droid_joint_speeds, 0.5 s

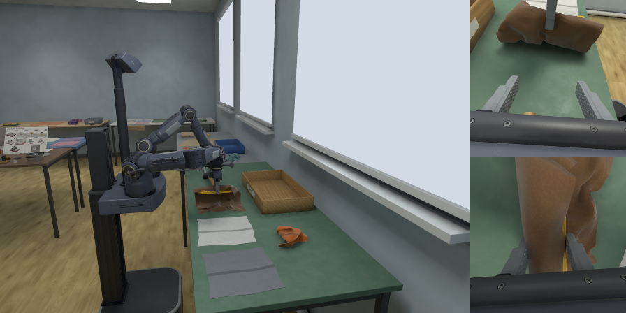R joints 25 70 65 98 -80 82 -115, 475 -86 95, 0 0 -100, 2 -100 0, 48. L joints -8 53 -40 98 68 81 27, 469 143 126, 2 -86 -50, -100 -2 0, 79. Torso joints 596. Base. Camera 312 -1622 688, 17 95 -25, 99 -17 0

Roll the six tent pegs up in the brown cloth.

[-0.13, 0.13, -0.13, -0.05, -0.10, -0.09, 0.11, 0.61, 0.00, 0.00, 0.00, 0.00, 0.00, 0.00, 0.00, 0.28, 0.000, 0.000, 0.000, 0.000]
